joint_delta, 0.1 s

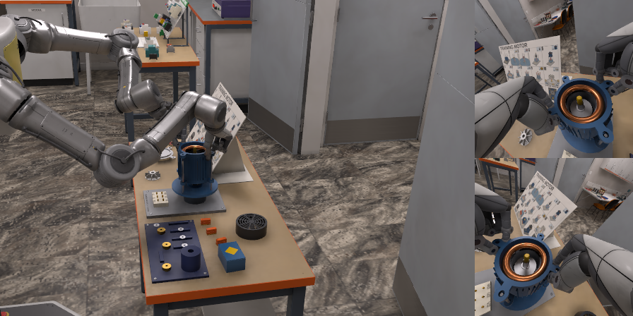R joints 49 16 -32 82 52 -79 7, 703 -8 195, -24 10 -97, 71 70 -10, 0, tips 17 43 132, 20 57 134, 7 48 68, -11 47 60. L joints 71 41 -91 118 39 -92 149, 613 81 194, 11 -23 -97, -70 -70 9, 0, tips 17 -42 132, 18 -56 134, 7 -49 68, -11 -46 60. Torso joints 851. Base. Camera 413 -1610 963, 21 88 -43, 98 -22 4

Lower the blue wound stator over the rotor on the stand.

R497500500503501501498501t502519492i501480491m500499500r500499500 L498500498501494500502500t500481492i504518491m500500500r500500500 B500500500
